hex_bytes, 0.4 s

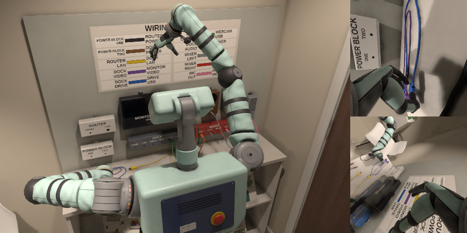R -40 301 1087, 13 84 53, -98 19 -6, 81, tips 13 -10 103, 18 89 104, 3 90 105. L -428 916 941, -60 79 -13, 25 3 -97, 13, tips 14 -21 91, 14 -57 92, 5 -36 62. Base. Camera 921, 0 48 88, 100 -1 0

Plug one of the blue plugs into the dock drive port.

8008008008008008000008008008008008008008008008008298028337EC7FE7E8D70800800800800800800800800800800800800
